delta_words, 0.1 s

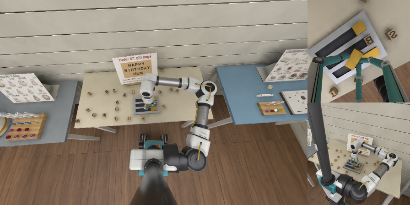R -42 855 296, 0 100 -2, 53 -2 -85, 19, tips 0 -34 200, 6 3 200, -6 3 200. Base. Camera 918, 0 93 36, 100 0 0

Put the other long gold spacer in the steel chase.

R left 64 down 3 near 28 cw 19 close 15t500516497i493487495m506488496
